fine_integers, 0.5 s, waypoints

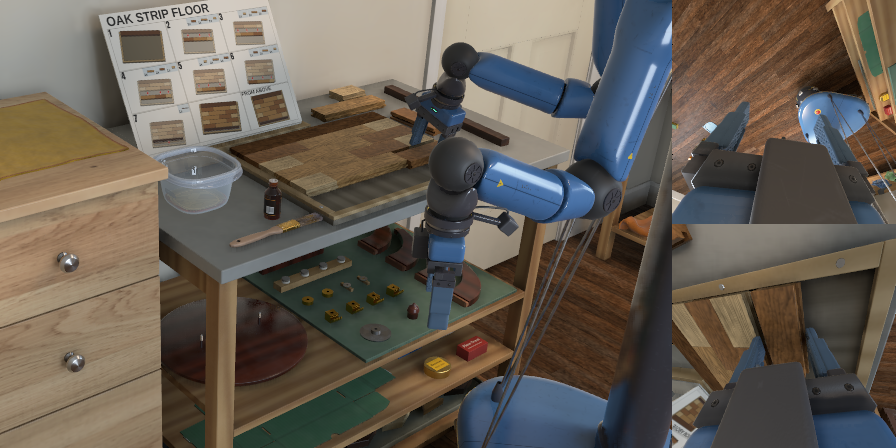R 375 -272 838, 19 -19 -96, -69 68 -27, 61. L 380 457 888, 0 0 -100, 0 -100 0, 94. Base. Camera 500 1690 1626, 3 -89 -45, -100 -7 7
37531,-27158,83822,-11627,27807,-3888,6108,37988,45715,88841,-31409,-1,-29,9400,0,0,0

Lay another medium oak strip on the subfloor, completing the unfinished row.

38667,-28268,83794,-11611,27795,-3895,6099,38069,45688,88821,-31405,-1,-19,9400,5,-5,2
